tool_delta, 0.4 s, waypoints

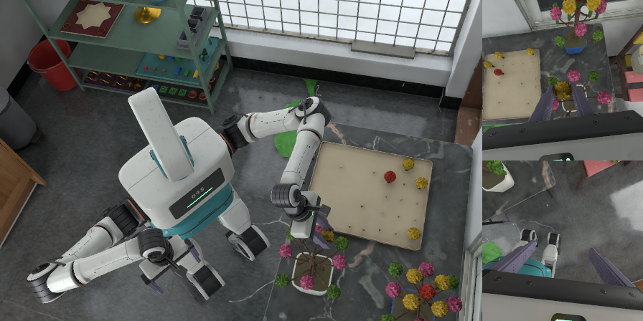R -373 1342 425, 0 100 0, -77 0 -64, 128. L 69 1334 513, 41 91 -11, -26 0 -97, 40. Base. Camera 1671, -12 85 51, 99 14 0

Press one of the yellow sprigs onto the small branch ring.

R500499500 L494501511499500500490 B500500500
